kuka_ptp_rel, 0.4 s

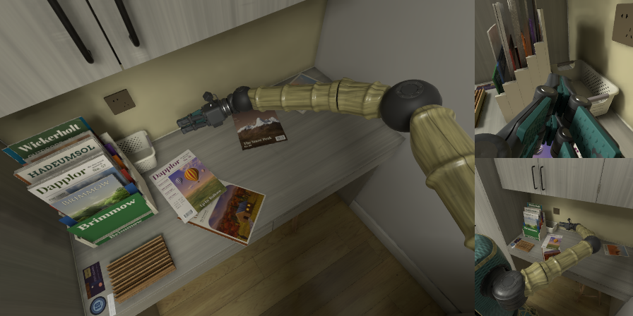R joints 88 28 67 64 14 -43 93, 976 3 243, 19 96 -22, 89 -27 -38, 0. Torso joints 723. Base. Camera 340 66 909, 52 -20 -83, -46 -89 -7

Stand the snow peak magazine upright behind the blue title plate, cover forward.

PTP_REL {A1 -1.48, A2 4.17, A3 -3.83, A4 -1.12, A5 4.93, A6 3.34, A7 11.80}
GRIP(1.2)
